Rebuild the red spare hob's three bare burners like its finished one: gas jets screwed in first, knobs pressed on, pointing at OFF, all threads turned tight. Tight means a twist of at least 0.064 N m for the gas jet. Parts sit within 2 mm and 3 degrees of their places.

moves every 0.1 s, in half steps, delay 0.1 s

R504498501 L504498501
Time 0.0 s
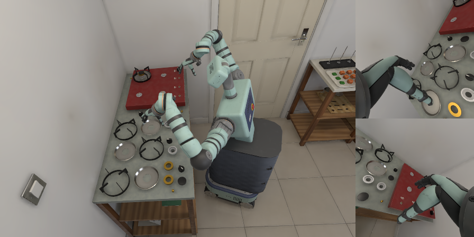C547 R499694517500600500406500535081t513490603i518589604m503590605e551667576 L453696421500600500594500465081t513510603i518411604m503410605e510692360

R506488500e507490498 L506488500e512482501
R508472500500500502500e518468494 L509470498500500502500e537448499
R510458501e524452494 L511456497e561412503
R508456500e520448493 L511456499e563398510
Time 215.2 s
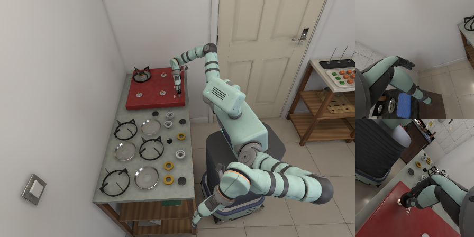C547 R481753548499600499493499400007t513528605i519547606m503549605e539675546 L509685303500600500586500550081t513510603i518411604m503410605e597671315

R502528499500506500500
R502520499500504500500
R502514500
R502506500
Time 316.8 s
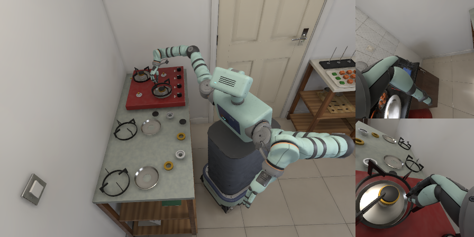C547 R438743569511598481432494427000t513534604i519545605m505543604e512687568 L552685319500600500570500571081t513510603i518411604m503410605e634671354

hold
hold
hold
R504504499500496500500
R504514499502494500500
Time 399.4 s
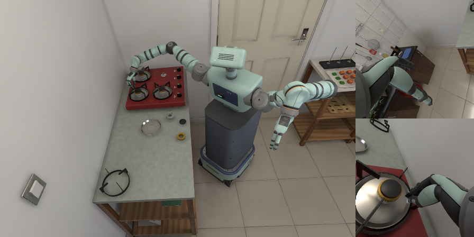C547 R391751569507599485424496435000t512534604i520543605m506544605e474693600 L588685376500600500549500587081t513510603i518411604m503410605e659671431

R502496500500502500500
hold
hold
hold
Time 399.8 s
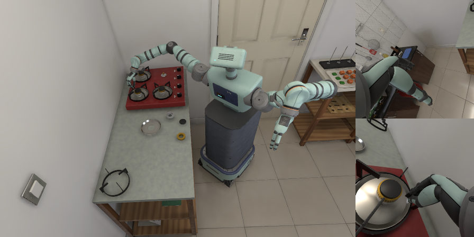C547 R391752569506599485423495437000t512534604i520543605m506544605e475693601 L588685376500600500549500587081t513510603i518411604m503410605e659671431

Rt503524488i497488494m498488493
Rt499500500i500499500m500499500
Rt500499500i499501500m500501500
R504494501t499500500i499502500m499502500
Rt500500499i499502499m500502499
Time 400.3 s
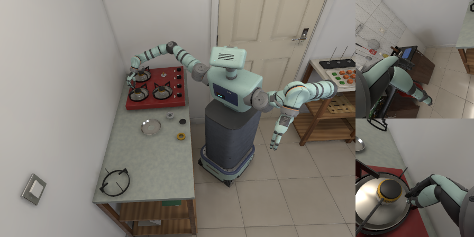C547 R391751569506599485423495437002t512530605i520544606m507545606e475693601 L588685376500600500549500587081t513510603i518411604m503410605e659671431

Rt500499499i500503499m500502499
Rt500493500i500510500m499508500
Rt500491500i500510500m499509500
Rt500494500
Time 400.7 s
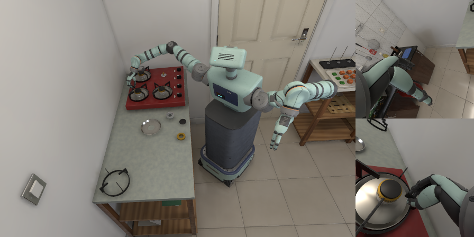C547 R391751569506599485423495437011t512527604i520550605m506551605e475693601 L588685376500600500549500587081t513510603i518411604m503410605e659671431

hold
Rt501500500
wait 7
R502486500
R502474500
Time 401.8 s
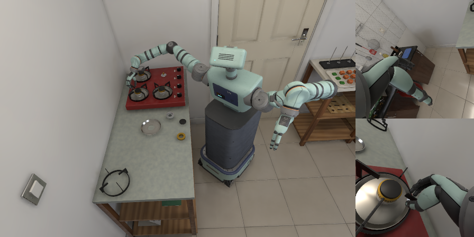C547 R391751569506599485423495437020t513523604i520555605m506556605e475693601 L588685376500600500549500587081t513510603i518411604m503410605e658671431

R502464500
R504456501
R504456501
R502462500
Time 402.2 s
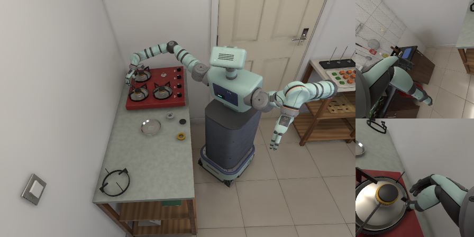C547 R391745569506599485423495437020t513523604i520555605m506556605e476692601 L588685376500600500549500587081t513510603i518411604m503410605e658671431

R502476500
hold
R502496499
hold
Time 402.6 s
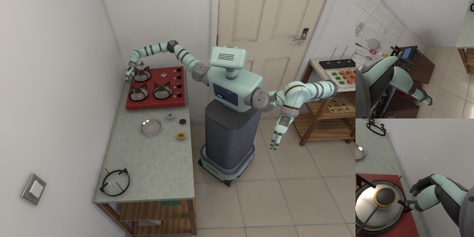C547 R391740569506599485423495437020t513523604i520555605m506556605e476692601 L588685376500600500549500587081t513510603i518411604m503410605e658671431

B500500499
B502504492
B507510480
B513517466
B517523454
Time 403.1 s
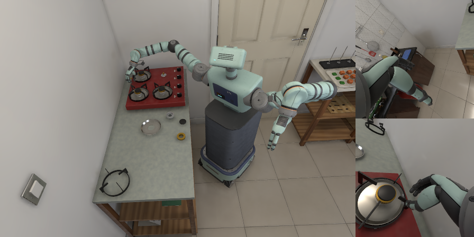C547 R393740573506599484421495439020t513523604i520555605m506556605e479692602 L584685375500600499552501586081t513510603i518411604m503410605e656671427

B521527443
B524531435
B526533431
B527534429
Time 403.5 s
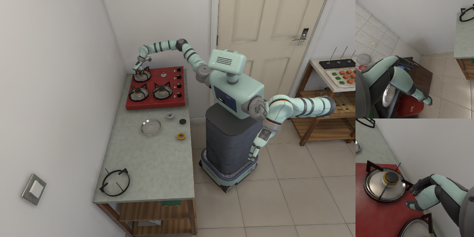C547 R405740589503599484412495453020t513523604i520555605m506556605e496692603 L561685361500600500565500576081t513510603i518411604m503410605e640671401

B527533429
B525531434
B522528441
B518524450
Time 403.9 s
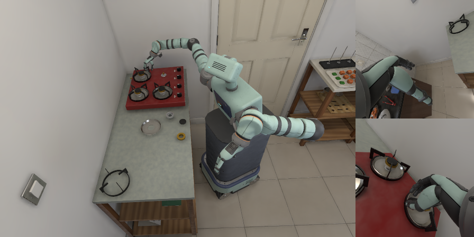C547 R425739606500599484404495473020t513523604i520555605m506556605e516692601 L528686350500600500580500560081t513510603i518411604m503410605e615671372

B514519462
B509512475
B504505489
hold
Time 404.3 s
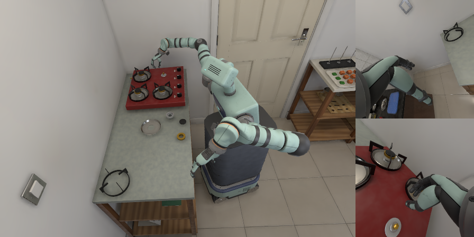C547 R438739613498599484401495485020t513523604i520555605m506556605e528692598 L509686347500600500587500550081t513510603i518411604m503410605e598671359

hold
hold
hold
hold
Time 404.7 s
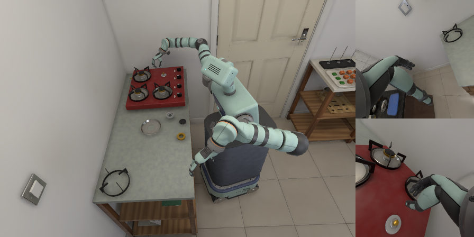C547 R439740615498599484401495486020t513523604i520555605m506556605e529692598 L509685348500600499587501549081t513510603i518411604m503410605e597671359

hold
hold
hold
R502484486500496500500t500503500i500497500m500497500
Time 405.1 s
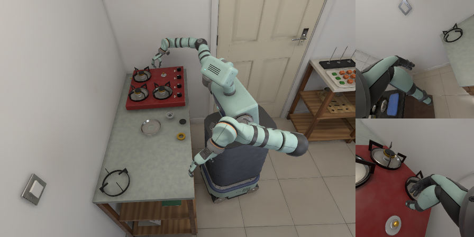C547 R438740614498599484401495486020t513523604i520555605m506556605e528692598 L508685347500600500587500549081t513510603i518411604m503410605e597671358

R500472469502490500500t501511497i499496499m499496498
R499476446501484502500t500501500i500500501m500499500
R499486425501482502500t500505499i499498500m500498500
R497492408503480503500t502519493i499490497m500491497
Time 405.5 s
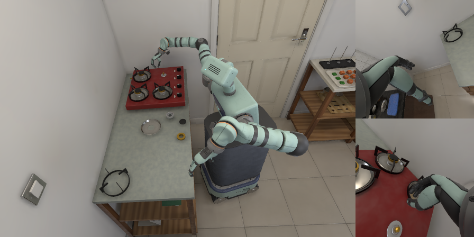C547 R438736607498599485402495479011t513529603i520553605m505553604e530691598 L508685348500600500587500549081t513510603i518411604m503410605e597671358

R495496398501476502500t500499501i500499500m500500501
R494498393501472502500t501509496i499494498m499495498e492504500
R494500393501470502500t499488504i501505502m500504503e484506500
R493500393501470504500m500503502e476502498
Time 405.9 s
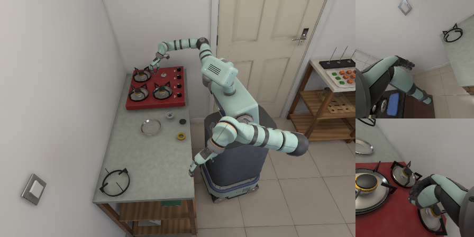C547 R437736586499599487408494461001t514535602i519549604m505549604e530690598 L508685347500600500587500549081t513510603i518411604m503410605e597671358

R493500393501468504500t499490503e468504498
R494500393500468502500
R494498393500468502500m500501500
R493498393501466504500
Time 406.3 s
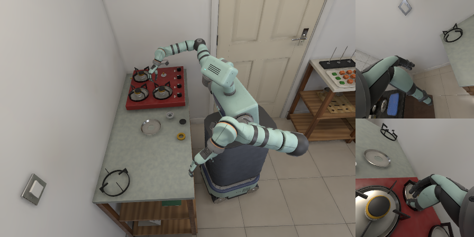C547 R435737562500599488420493441013t513527604i520553606m505552606e524691597 L508685347500600500587500549081t513510603i518411604m503410605e597671358

R490500394501466504500
R492500395499466504500
R494500395499468504500
R496500394499472504500
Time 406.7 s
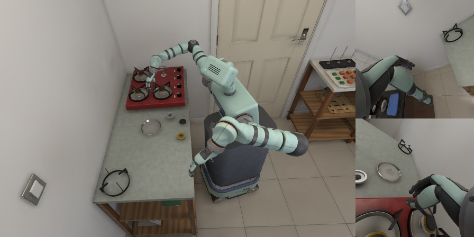C547 R433737538500599489438492422014t513526604i520553606m505553606e512691594 L508685347500600500587500549081t513510603i518411604m503410605e597671358

R500502395499478504500
R502510397499482504500
R502522403499482506500
R503550422499482506500e447510466
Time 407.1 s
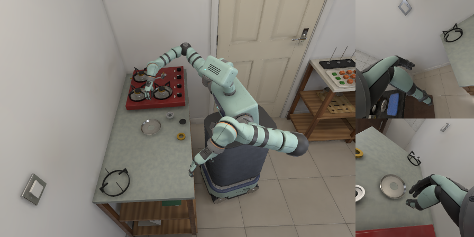C547 R432739515500599489454490412014t513526604i520553606m505553606e498692587 L508685347500600500587500549081t513510603i518411604m503410605e597671359

R503578447499482504500
R503588472499484504500
R503586488499484504500
R502572499499486504500
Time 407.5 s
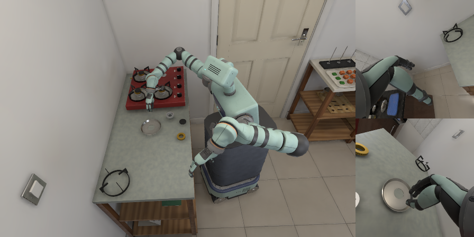C547 R433755501498599489467489406014t513526604i520553606m505553606e488696581 L508686347500600500587500549081t513510603i518411604m503410605e597671359

R501558502499490504500
R502540500
R502524500
R502510500
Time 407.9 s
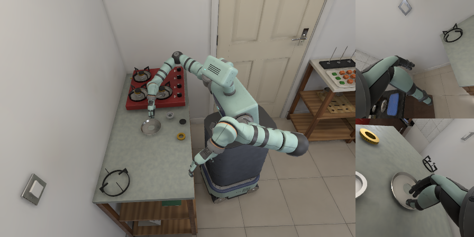C547 R433769501497599488474488404014t513526604i520553606m505553606e485702579 L508685347500600500587500549081t513510603i518411604m503410605e597671359

hold
hold
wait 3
R501498502
hold
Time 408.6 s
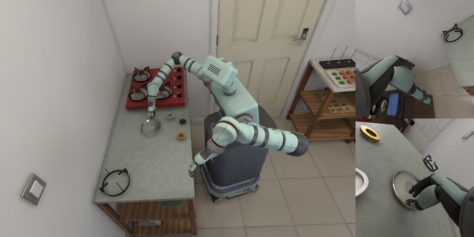C547 R433770501497599488474488404014t513526604i520553606m505553606e484703579 L508685347500600500587500549081t513510603i518411604m503410605e597671359

hold
hold
R502496500
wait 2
R502508500500498500500
R502518500
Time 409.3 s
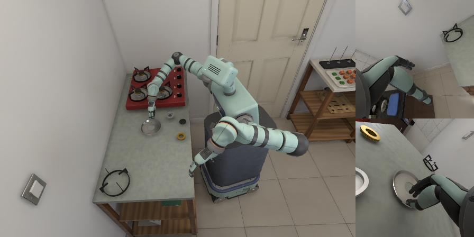C547 R433771501497599488475488404014t513526604i520553606m505553606e484703579 L508685347500600500587500549081t513510603i518411604m503410605e597671359

R502526500
R502530500t500502500i500496500m500497500
R502522500t500505500i500494500m500495500
R502514500i500494500m500494500
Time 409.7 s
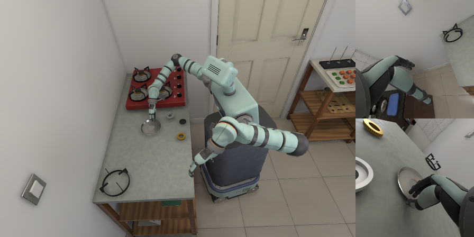C547 R433777501497599488475488404011t513527604i520551606m505551606e483706578 L508685347500600500587500549081t513510603i518411604m503410605e597671359

R502506500t500504500i500493499m500494499
Rt500504500i500494500m500494500
Rt499500500m500497500
Rt501508497i498496498m500497498
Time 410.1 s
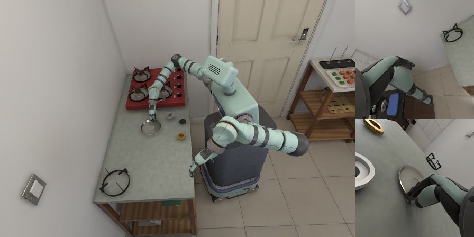C547 R433778501497599488475488404002t513530605i521545606m505545606e483707578 L508685347500600500587500549081t513510603i518411604m503410605e597671359

Rt502517493i497494496m499494496
Rt503523490i497492495m499492495
Rt502521491i498492496
Rt503521491m500491495
hold
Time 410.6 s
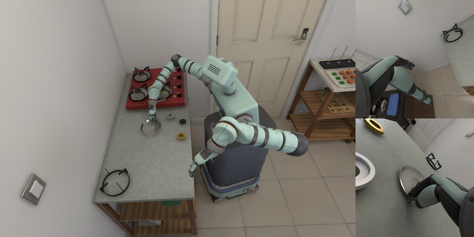C547 R433778501497599488475487404000t512531604i519543605m505545605e483707578 L508685347500600500587500549081t513510603i518411604m503410605e597671359

hold
R502488500
R500476498
R500460492
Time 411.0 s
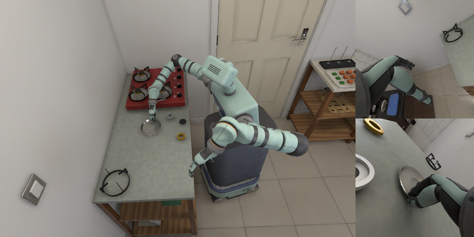C547 R433777501497599488475487404000t513532604i519543605m506545605e483707578 L508685347500600500587500549081t513510603i518411604m503410605e597671359

R499448487
R497438481
R495434472
R491438465
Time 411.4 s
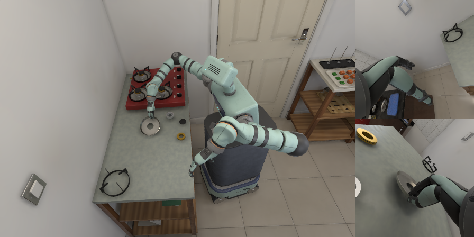C547 R432766498497599488475488404000t513534603i519544605m506545604e483702578 L508685347500600500587500549081t513510603i518411604m503410605e597671359

R490444458t502517492i498491496m498491495
R489448454
R490446452
R492438467500502502500
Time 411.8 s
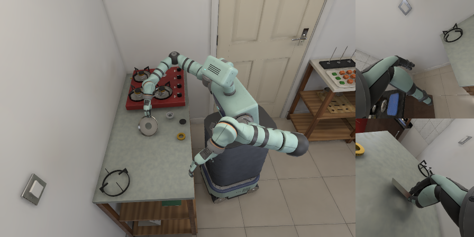C547 R429754488497599488475488404000t513535603i520545605m505545605e479698572 L508686347500600500587500549081t513510603i518411604m503410605e597671359

R496426483500504502500t502515493i498489495m499490494e500466485 Le496500499
R501410494500508500500
R503398503500512500500t501514494
R504394517500512500500
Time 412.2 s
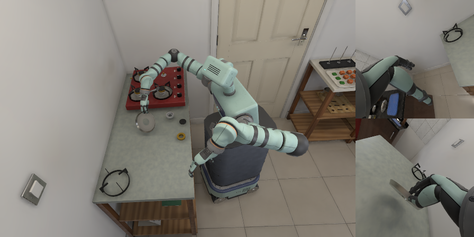C547 R428736484497599489471488405000t513536603i521545605m503545605e479691569 L508685347500600500587500549081t513510603i518411604m503410605e597671359

R506400533498512500500
R508418558498514500500
R510440581500514500500
R512464598500514500500
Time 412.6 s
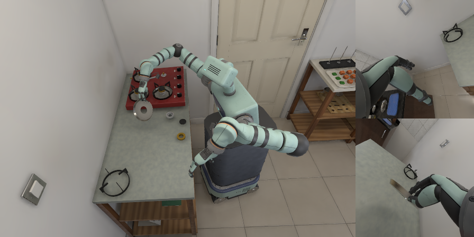C547 R429717494495599489461488409000t513535603i521545605m503545605e486684574 L508686347500600500587500549081t513510603i518411604m503410605e597671359

R512484604500514500500
R512496606500514500500
R512498606500516500500
R512498606502522500500
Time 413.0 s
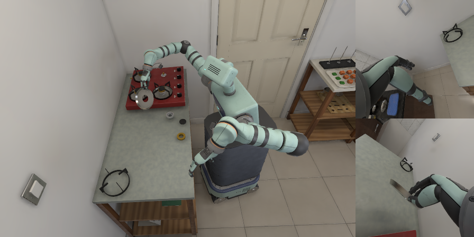C547 R431714517494599489451487414000t513535603i521545605m503545605e499686585 L508685347500600500587500549081t513510603i518411604m503410605e597671359

R512496606502526500500
R512496606500526500500
R514496607500526498500
R516496607502526499500
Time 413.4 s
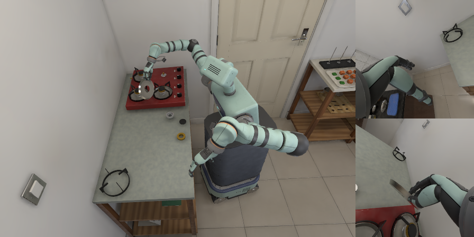C547 R433714541492599490435487425000t513535603i521545605m503545605e513689593 L508685347500600500587500549081t513510603i518411604m503410605e597671359

R516494605502526500500t500514494i496488495m501489494e547516516
R519494604500526500500e546518514
R521496603500524500500e543514511
R521496603502524500500e539510508
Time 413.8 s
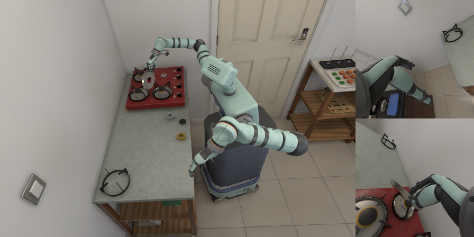C547 R436714564490599492422487439000t513534603i521544605m501544605e525692598 L508685347500600500587500549081t513510603i518411604m503410605e597671359

R521494603502526500500m503489494e534508505
R521494604502524500500e526506503
R519494604502520500500e518504503
R517496603500518500500e510500501
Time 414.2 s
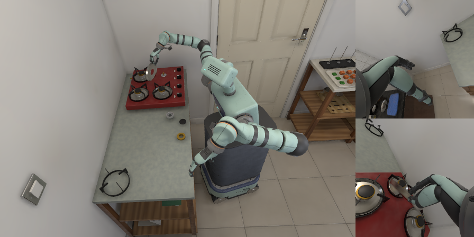C547 R440713588489599494412487454000t513534603i521544605m501544605e533695599 L508685348500600500587500549081t513510603i518411604m503410605e597671359

R517498603500516500500e502498500
R516512599502516500500t499516494m503489493e498504501
R514530590502516500500
R510558565502516500500
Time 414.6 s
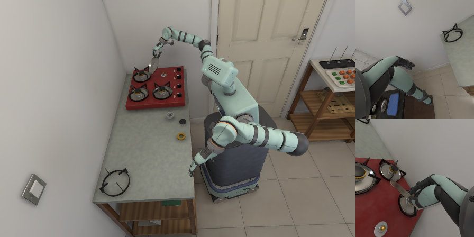C547 R443716611488599495407487466000t513534603i521543605m504544605e535695599 L508685348500600500587500549081t513510603i518411604m503410605e597671359

R507580537502514500500i496488494m499491494
R516580517t499516493m499492495
R529568507
R541552509m500488493e537524501
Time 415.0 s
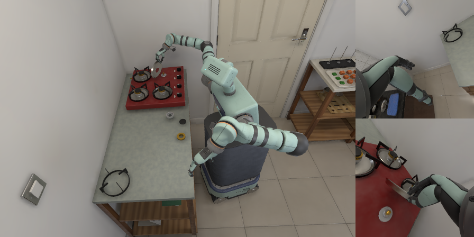C547 R446733619488599496404488473000t512534604i523541604m505546606e538698600 L508685348500600500587500549081t513510603i518411604m503410605e597671359

R549542511e539524500
R549540511t502516493i494492496m497489494e540524498
R547542510
R541546509
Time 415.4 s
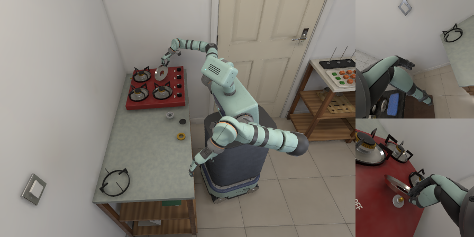C547 R456744621488599497405487473000t510534603i519541604m507546605e547703600 L508685348500600500587500549081t513510603i518411604m503410605e597671359

R533550507t506516493i500493497e519502497
R527550507e511492497
R521548505e504496499
R514536503t505519492
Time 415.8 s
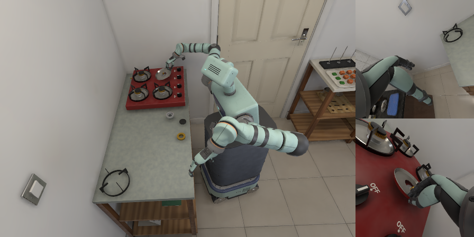C547 R463756623488599496405487473000t510532604i520541604m506544604e553705599 L508686347500600500587500549081t513510603i518411604m503410605e597671359

R508522502
R504510499500502498500
hold
hold
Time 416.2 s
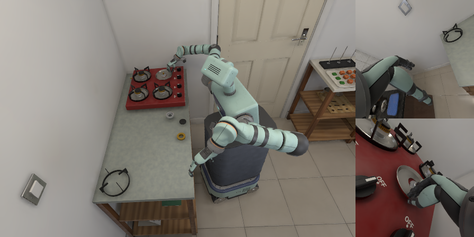C547 R464761623488599497404488474000t511531604i520541604m506544604e553706599 L508685348500600500587500549081t513510603i518411604m503410605e597671359

Rt505520492m498492496
R502498500
Rt506521491
hold
hold
